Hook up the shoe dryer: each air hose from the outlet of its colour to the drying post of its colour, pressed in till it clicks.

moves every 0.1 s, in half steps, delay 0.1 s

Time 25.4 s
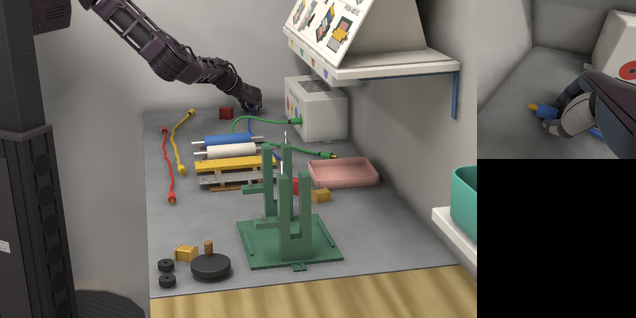C520 R503654792499585553600502500007t512524604i513552606m506537563r492533556l482533550e452597710

Rt501505499i501493498m500500499r500501499l500500499
Rt502512496i502488495m500500497r500500497l500500498
Rt502517495i503486495
Ri502487495m500500497l501500498
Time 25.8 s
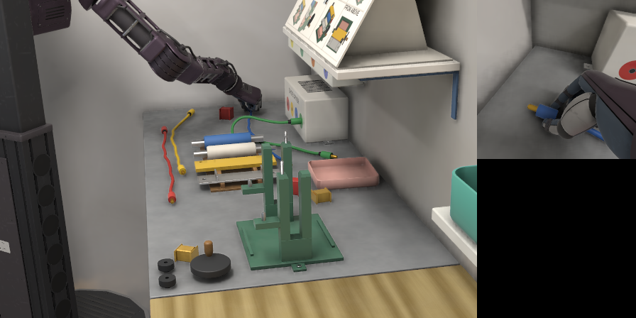C520 R503654792499585553600502500006t513525604i514550605m506537560r492533553l482533548e452597710

Ri502486495m500500497r500500498l501500498
Rr500500498
Rm500500497r500500498l500500498
hold
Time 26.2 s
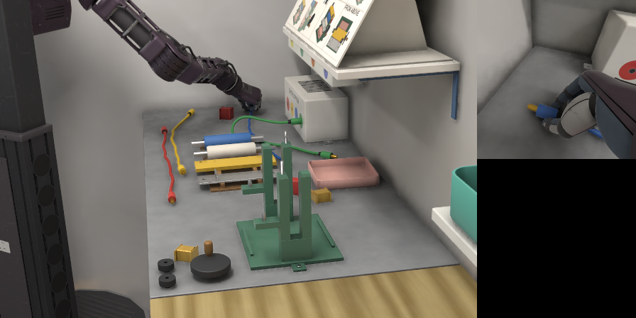C520 R503654792499585553600502500006t513525604i514550605m506537556r492533551l483533546e452597710

Rm500500497r500500498l500500498
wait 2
R497484493m500501498r500501498l500501499
R499466487502502501500
R499446477504508508500e522474462
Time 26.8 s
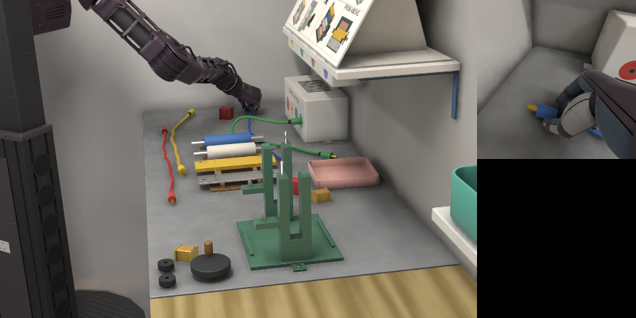C520 R503652792499585553600502500006t513525604i514550605m506538553r492534549l482533544e453596708

R499436473507516515500
R499434470510524521500
R500434471513528524500r499501499l500501499
R502438470513530524500
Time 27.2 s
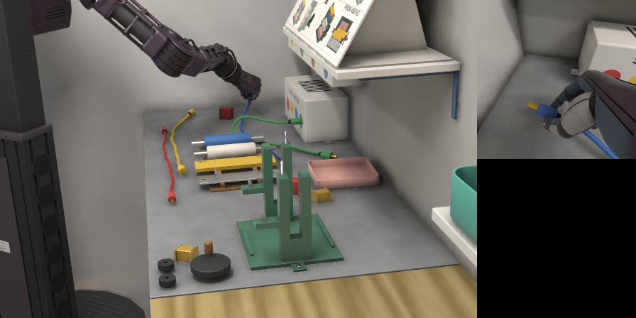C520 R503639786497581559598515486006t513525604i514550605m506538553r492534548l482534543e457591701

R503440468511530522500
R502446462512530521500
R504450456515532520500r500501500e508474460
R504460449515532520500
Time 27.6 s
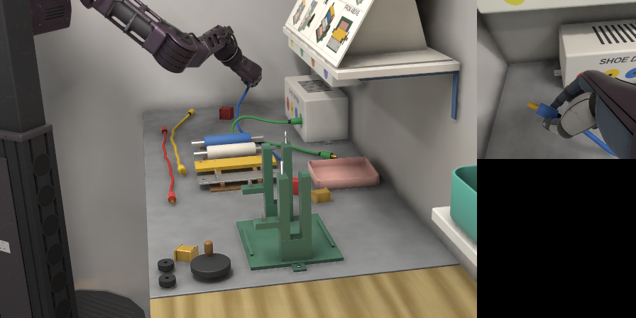C520 R504629780498575566591528470006t513525604i514550605m506538553r491535547l482535543e458586694

R504470445515532517500
R505482440513534516500
R506492436514534515500
R504504435514534515500
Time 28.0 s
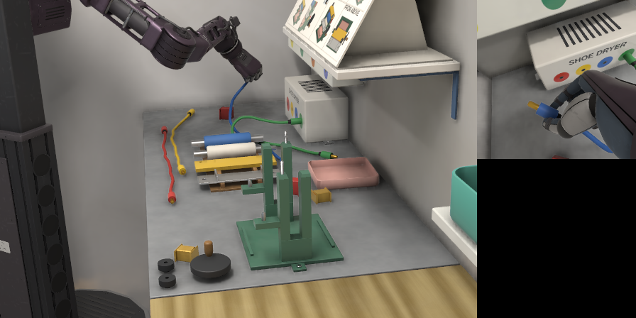C520 R505624769505568573578542454006t513525604i514550605m506538553r491536547l482535543e457583685

R504512435514534515500
R503520436514536515500
R503522439513536514500e468510468
R504524442513536514500e469512474
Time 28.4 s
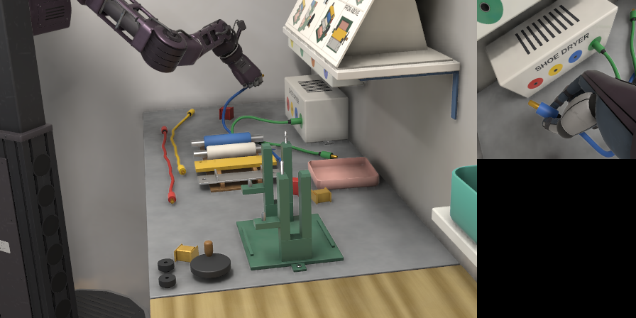C520 R507626756516562577561555443006t514525604i514550605m506538553r491536547l482535543e451585677

R504526442511536512500e470512477
R505530440510538514500
R510530439508538513500
R517534441508538513500
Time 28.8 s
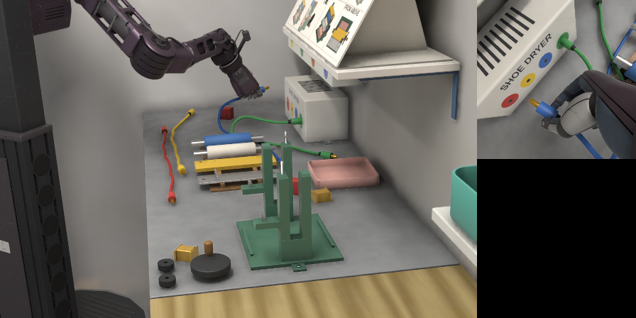C520 R508631744530558576540564435006t515525604i514550605m506538553r491536547l482535543e444587673

R525536447506536512500
R537544460505530511500
R549546475504522508500
R547540491502512504500t497515495
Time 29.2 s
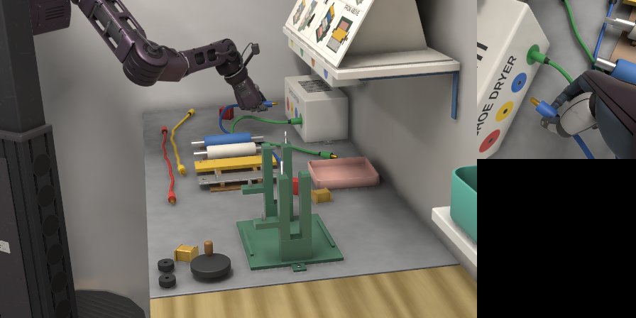C520 R516640734542557570518570431006t516525604i513550605m506538553r491536547l482535543e443591676

R536528501t498515495i503484494
R519514504
hold
R500500500
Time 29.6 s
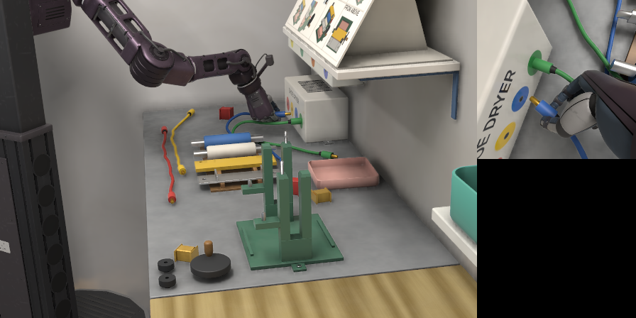C520 R521644734544557569516571431006t517525604i516550605m506538553r491536547l482535543e445592680

hold
hold
hold
R502504504500492500500
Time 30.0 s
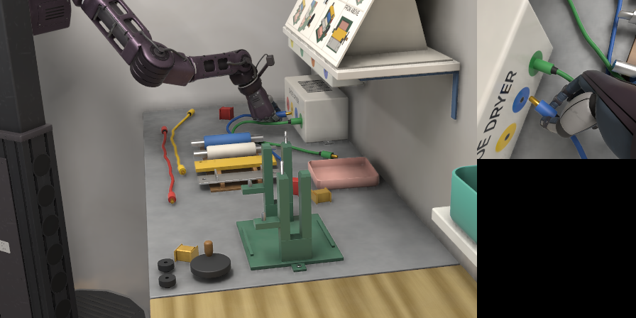C520 R521644734544558569516570431006t517525604i516550605m506538553r491536547l482535543e445592680

R505508506500484500500
R509512508500480500500e519484501
R509510508500480500500e518484503
R504506505500486500500
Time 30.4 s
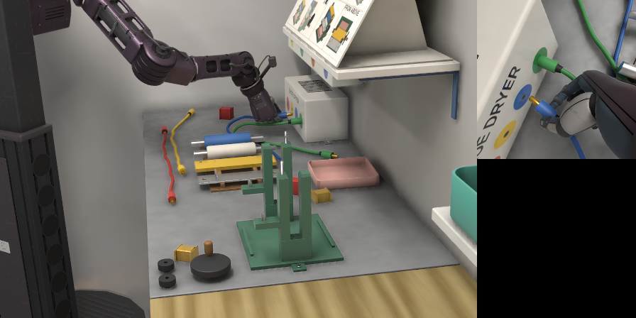C520 R522646735537558573522571433006t517525604i516550605m506538553r491536547l482535543e448590680

hold
hold
R500500500
hold
hold
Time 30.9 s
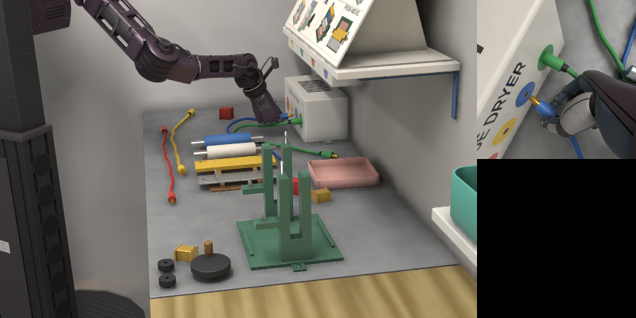C520 R523646736534558574525571434006t517525604i516550605m506538553r491536547l482535543e448589681

R502502501
R506502502
R508502503
R511500502
R511500502
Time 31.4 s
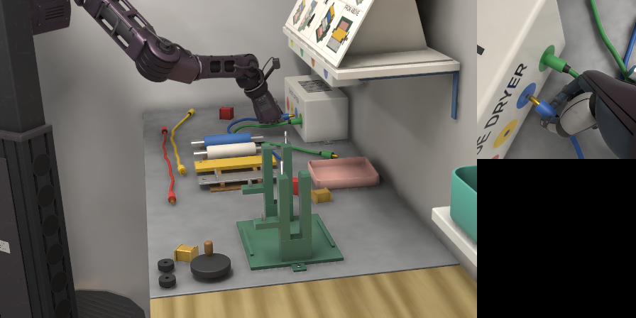C520 R524647736534558574525571433006t517525604i516550605m506538552r491536547l482535543e449590682

R511500502
R506498502
hold
hold
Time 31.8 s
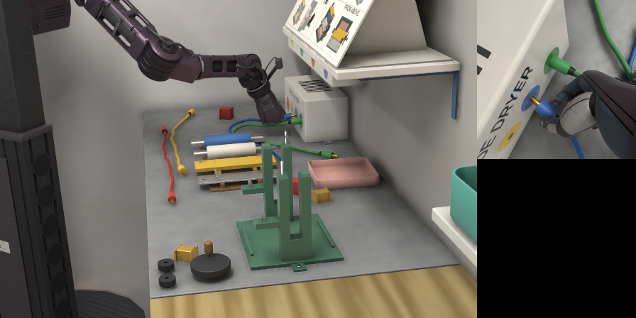C520 R525646736534558574525570433006t517525604i516550605m506538552r491536547l482535543e450589683

R502500501
hold
hold
hold
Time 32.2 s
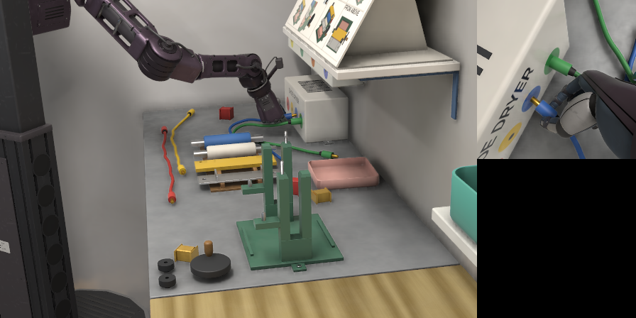C520 R525646736534558574525570433006t517525604i516550605m506538552r491536547l482535543e450589683

R503498499
R504496498
R505494496
R508492496
R511492495
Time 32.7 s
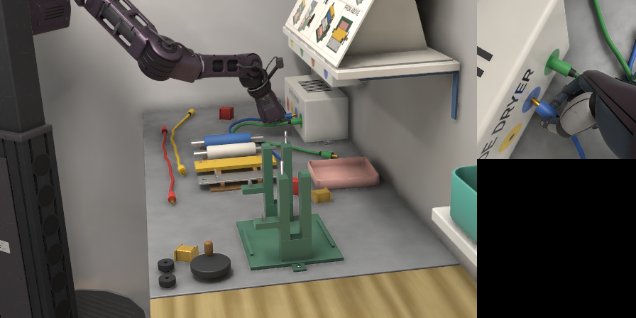C520 R526646736534558574524570433006t516525604i516550605m506538552r491536547l482535543e450589682

R514492497
R516494499
R516494501
hold
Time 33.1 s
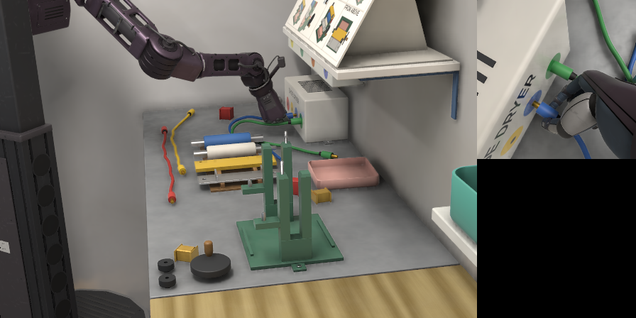C520 R527645735534558574524571433007t515525604i516550605m506538552r491536547l482535543e451588683

hold
R508496503
hold
hold
R511492505501510503500t501525491i502477489m500500501
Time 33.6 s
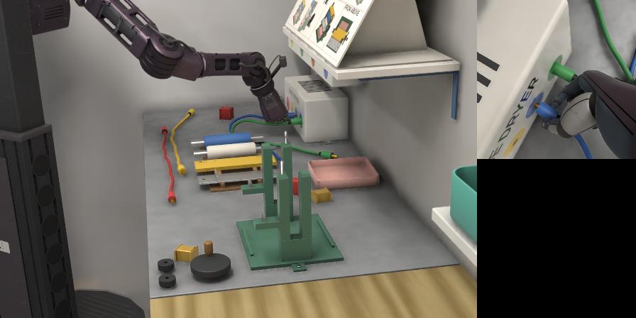C520 R528645735534558574524570433007t514524604i516549605m506538552r491536547l482535543e451588683

R512488508499522504500t503532485i504470483
R515488510500526507500t503533484i505470482
R516488511499522504500
R519488511499518504500i507469482m500500499
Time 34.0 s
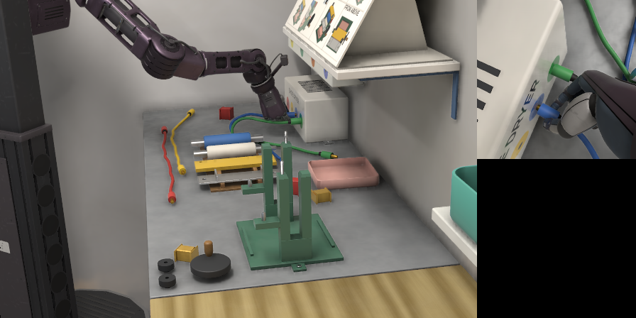C520 R528644735540561569512571430005t511526604i513550605m506538553r491536547l482535543e452589687

R521490512501516503500
R524490511502514501500
R525490513500512500500
R518492513500508500500
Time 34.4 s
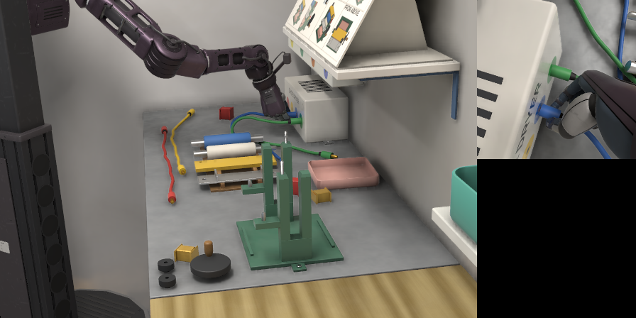C520 R530644735545563564502571429004t508528603i513551606m506538552r491536547l482535543e454590690

R516492511
hold
hold
R510496507502484489500
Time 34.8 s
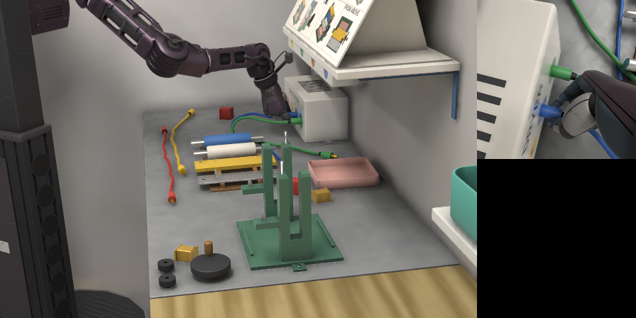C520 R530644736545564562499570429003t507529603i513552606m506538552r491536547l482535543e454590691

R502498504503470485500
R497500501504460483500
R493500500503464485500
R494498501502474489500
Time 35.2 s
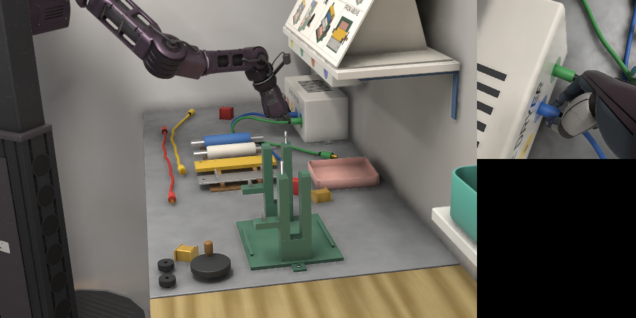C520 R529644735537560571518571432004t512528603i513552606m506538552r491536547l482535543e452589685

R495498504t502530485
Rt502531485i507466481
hold
hold
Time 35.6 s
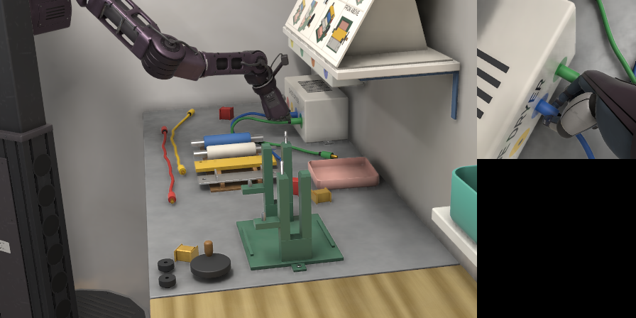C520 R529644735534558574525570434004t515528604i513552606m506538552r491536547l482535543e452588684

Rt502528487i507469483m500500501
Rt500515495i503482493r500499502l500500502
Rt498499500i500500499m499498506r500499506l501498506
Rt498493501i500506500m499499509r500499507l500499504
Rt497493500i500506499r500499506l500499503
Rt498493500i500505499r500499504l500500503
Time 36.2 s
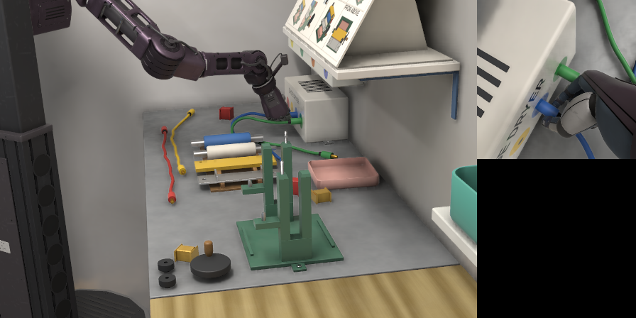C520 R529644736533558574525570434009t514524604i513556606m505536560r492534553l482533547e451588684

R498500499t499498500r500500503l500500502
Rm500500501r500500501
Rt500501500r500500499l501500501
R498500496r500500499
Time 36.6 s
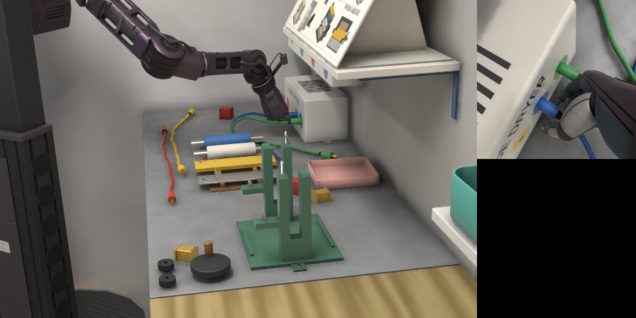C520 R529644736534558574525570434014t512521604i513558605m505536562r492534556l482533550e451589684

Ri499502501
R497498493
R496490492e503490485
R490480486
R478464482499498497500i500501500
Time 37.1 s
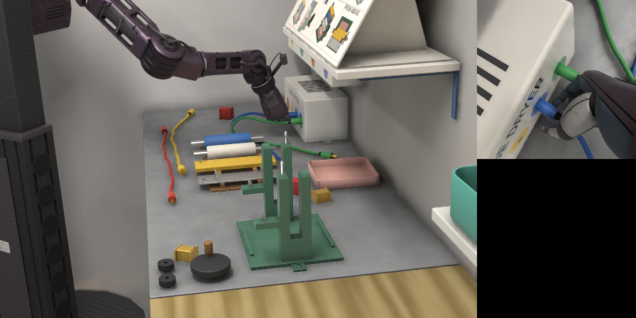C520 R528643735534558574525570434014t512521604i512559606m505536562r492534556l483533550e451587681

R463450477498492496500i501500500
R443442485498484492500i500498500
R420444500499476484500i500498500
R406454523499470480500
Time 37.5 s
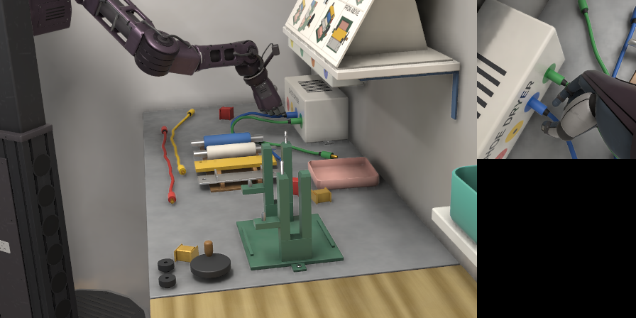C520 R520634731531558576532569435014t512521604i513559606m505536562r492534556l483533550e446583669

R401466538498468479500e452500460
R406478552496466478500e462506474
R413490559494466477500e471512490
R420498564493468478500e477520501
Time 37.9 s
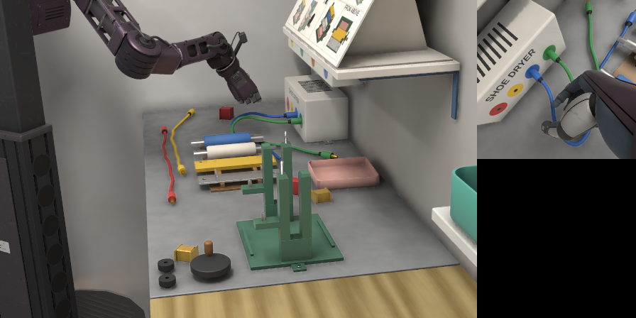C520 R501628739523556580555560443014t512521604i513558606m505536562r492534556l483533550e438584664

R426502565492468477500e482524509
R427506566490468476500e483530517
R429508568491470474500e484534523
R429508568488472475500e485536529
